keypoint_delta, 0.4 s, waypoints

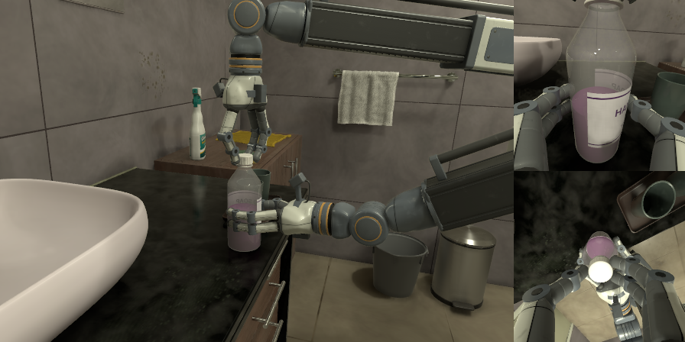R -19 165 697, 1 100 0, 67 -1 74, 27, tips 0 -23 145, 12 21 147, -12 21 147. L -16 281 698, -90 11 43, 43 1 90, 63, tips 0 40 145, 12 -40 147, -12 -40 147. Camera 356, 1 27 96, 100 -3 0

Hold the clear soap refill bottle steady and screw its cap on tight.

R504469500476500474524500527t500483500i500518500m500519499 L528497486515500533483500466t500519501i500482500m500482500
